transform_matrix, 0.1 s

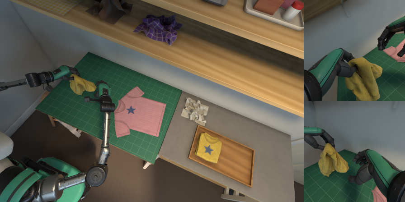R 696 -194 184, 12 64 -76, 91 24 34, 51, tips 14 14 124, 21 80 126, 4 80 125, -13 81 121, -27 83 110. L 709 -47 205, 42 -30 -85, -84 22 -50, 0, tips 15 -47 121, 21 -62 126, 4 -60 125, -13 -55 122, -27 -57 109. Base. Camera 325 -625 1007, 48 9 -87, 39 -91 12
right matrix: -0.396 0.910 0.119 0.696 0.732 0.235 0.640 -0.194 0.554 0.341 -0.759 0.184; gripper: 0.051; thumb: 0.014 0.014 0.124; index: 0.021 0.080 0.126; middle: 0.004 0.080 0.125; ring: -0.013 0.081 0.121; little: -0.027 0.083 0.110
left matrix: -0.337 -0.840 0.425 0.709 -0.928 0.222 -0.299 -0.047 0.157 -0.495 -0.855 0.205; gripper: 0.000; thumb: 0.015 -0.047 0.121; index: 0.021 -0.062 0.126; middle: 0.004 -0.060 0.125; ring: -0.013 -0.055 0.122; little: -0.027 -0.057 0.109
base: 0.000 0.000 0.000

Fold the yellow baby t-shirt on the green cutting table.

right matrix: -0.327 0.942 0.074 0.703 0.695 0.187 0.694 -0.189 0.641 0.278 -0.716 0.178; gripper: 0.058; thumb: 0.015 0.009 0.124; index: 0.021 0.085 0.125; middle: 0.004 0.085 0.125; ring: -0.013 0.086 0.121; little: -0.027 0.087 0.110
left matrix: -0.337 -0.840 0.425 0.709 -0.928 0.222 -0.299 -0.047 0.157 -0.495 -0.854 0.205; thumb: 0.018 -0.066 0.111; index: 0.020 -0.044 0.119; middle: 0.005 -0.052 0.122
